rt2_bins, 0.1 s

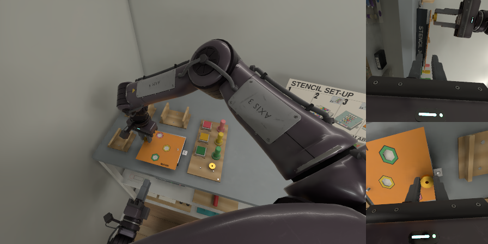R 551 9 926, 0 0 -100, 66 75 1, 25. L 367 45 893, 83 -56 1, -1 1 100, 18. Base. Head -18 52. Camera 126 -22 1553, 58 -19 -79, -31 -95 0

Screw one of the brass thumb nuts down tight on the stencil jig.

0 128 128 128 128 128 128 215 128 128 128 128 128 128 212 128 128 128 128 128
